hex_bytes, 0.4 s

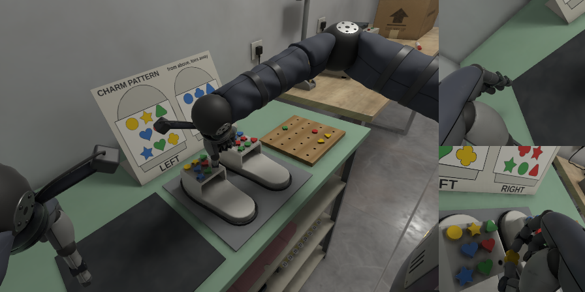R -46 391 486, 0 100 2, 3 -2 100, 6, tips 18 32 106, 18 61 108, 7 44 66, -10 41 59, -22 40 53. L -257 316 204, 0 100 0, 68 0 -73, 96, tips 15 12 123, 21 -103 125, 4 -106 126, -13 -107 121, -28 -104 102. Camera 491, -6 58 81, 100 10 0

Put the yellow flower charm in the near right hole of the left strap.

7FB8048838007FB8AAF93800800800800800800800800800800800800800800800800800800800800800000800800800800800800800800800800800800800800800
